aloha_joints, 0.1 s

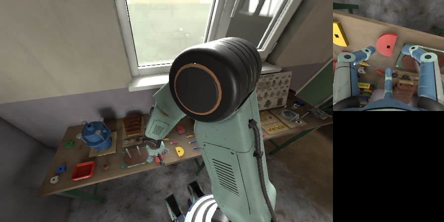R joints -20 16 133 -32 16 -10, 332 105 781, 13 -5 -99, 50 87 3, 69, tips 0 -42 147, 37 21 146, -37 21 147. Torso joints 176. Base. Head -26 46. Camera 51 175 1427, 63 -30 -72, -44 -90 0
[-0.342, 0.279, 2.326, -0.562, 0.286, -0.177, 0.48, 0.000, -0.042, 0.147, 0.037, 0.021, 0.146, -0.037, 0.021, 0.147, 0.176, 0.000, 0.000, 0.000, -0.451, 0.800]

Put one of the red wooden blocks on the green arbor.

[-0.275, 0.316, 2.272, -0.221, 0.340, -0.348, 0.49, 0.000, -0.042, 0.147, 0.037, 0.022, 0.147, -0.037, 0.021, 0.147, 0.176, 0.000, 0.000, 0.000, -0.451, 0.800]
